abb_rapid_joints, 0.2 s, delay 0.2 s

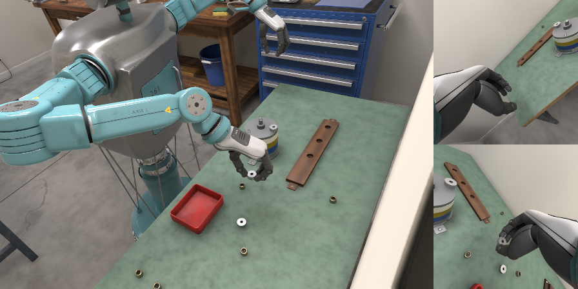R joints 132 59 -123 115 71 -53 55, 546 -263 99, 0 1 -100, 99 14 0, 15, tips 16 31 123, 23 62 125, 7 61 125. L joints 120 66 -91 130 77 -74 53, 468 225 168, 0 0 -100, -97 25 0, 27, tips 15 -26 125, 23 -68 126, 6 -68 126. Torso joints 234. Base. Camera 722 -700 606, -38 66 -65, 91 39 -14
T_ROB_R: MoveAbsJ [131.5,58.7,-123.4,114.7,71.3,-52.6,55.4], vmax, fine, tool0;
T_ROB_R: g_MoveTo 14.9;
T_ROB_R: Set_thumb [15.9,31.5,123.5];
T_ROB_R: Set_index [23.5,61.7,124.8];
T_ROB_R: Set_middle [6.6,61.1,124.6];
T_ROB_L: MoveAbsJ [120.2,66.0,-91.4,130.2,77.3,-73.8,53.1], vmax, fine, tool0;
T_ROB_L: g_MoveTo 27.0;
T_ROB_L: Set_thumb [15.0,-25.8,124.6];
T_ROB_L: Set_index [23.4,-68.1,125.8];
T_ROB_L: Set_middle [6.3,-67.6,125.5];
Set_torso [234.2];
Set_base [0.0,0.0,0.0];

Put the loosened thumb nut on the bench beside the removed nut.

T_ROB_R: MoveAbsJ [120.8,60.8,-124.2,110.1,63.2,-44.0,53.2], vmax, fine, tool0;
T_ROB_R: g_MoveTo 0.3;
T_ROB_R: Set_thumb [17.0,41.6,120.4];
T_ROB_R: Set_index [22.5,56.0,123.0];
T_ROB_R: Set_middle [6.3,56.7,122.8];
T_ROB_L: MoveAbsJ [120.1,65.9,-91.5,130.2,77.2,-73.7,53.2], vmax, fine, tool0;
T_ROB_L: g_MoveTo 27.2;
T_ROB_L: Set_thumb [15.0,-25.5,124.7];
T_ROB_L: Set_index [23.4,-67.9,126.0];
T_ROB_L: Set_middle [6.2,-67.4,125.7];
Set_torso [235.0];
Set_base [-0.1,-0.2,0.0];
